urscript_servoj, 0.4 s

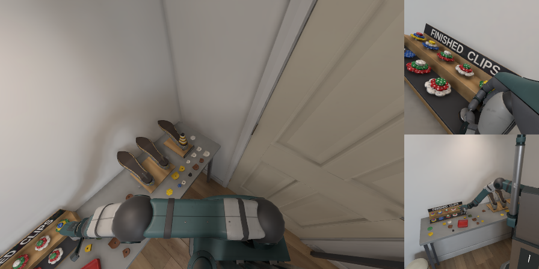R joints -91 70 70 -14 23, 16 763 19, -24 32 -92, 29 92 25, 0, tips 17 35 106, 19 54 108, 6 44 68. Torso joints 657. Base. Camera 15 174 802, 61 1 -79, 1 -100 0
servoj([-1.5937, 1.2173, 1.2226, -0.2490, 0.3971])
rq_move(255)
set_thumb([0.017, 0.035, 0.106])
set_index([0.019, 0.054, 0.108])
set_middle([0.006, 0.044, 0.068])
set_torso([0.657])
set_base([0.000, 0.000, 0.0000])

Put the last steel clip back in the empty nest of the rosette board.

servoj([-1.5941, 1.2185, 1.2227, -0.2501, 0.3975])
rq_move(240)
set_thumb([0.017, 0.032, 0.106])
set_index([0.018, 0.062, 0.108])
set_middle([0.006, 0.043, 0.074])
set_base([0.000, 0.000, 0.0006])
